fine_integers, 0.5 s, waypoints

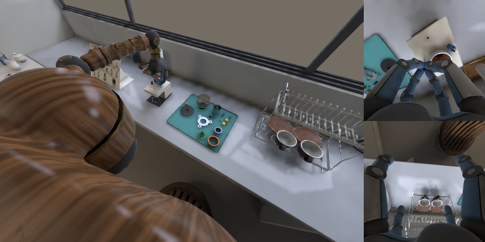R 365 -469 1303, 0 0 -100, 61 79 0, 195, tips 0 -110 179, 109 0 179, 0 109 179, -109 0 179. L 626 618 1077, 0 0 -100, -31 95 0, 11, tips 0 15 179, 16 1 178, 1 -16 178, -16 0 178. Base. Camera 93 42 1655, 47 33 -82, 57 -82 0
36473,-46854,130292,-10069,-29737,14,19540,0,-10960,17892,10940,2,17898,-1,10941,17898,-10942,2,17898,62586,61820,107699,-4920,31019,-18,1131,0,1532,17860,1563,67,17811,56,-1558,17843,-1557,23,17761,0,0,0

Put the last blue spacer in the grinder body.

36468,-46844,130298,-10069,-29736,14,19540,0,-10955,17894,10935,2,17900,-1,10935,17900,-10935,2,17900,62560,61776,106531,-4920,31018,-3,0,0,523,17308,263,67,17011,57,-159,17044,-357,-15,17067,-4,0,-1
